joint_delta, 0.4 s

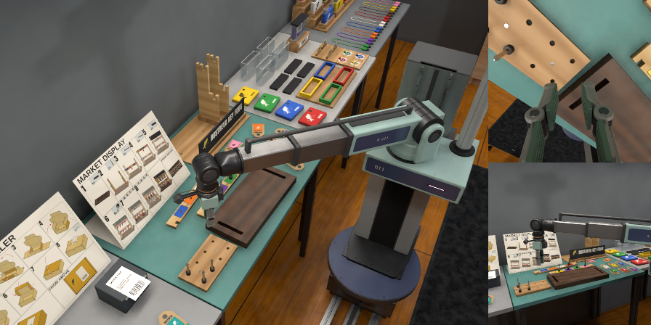R joints 38 94 164 154 0 -94 7, 660 -479 947, -1 -1 -100, -70 -71 1, 26. Torso joints 626. Base. Camera 1497 107 2148, -64 -35 -68, -48 87 0

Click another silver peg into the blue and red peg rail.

R436474516516504528570500 B500500500
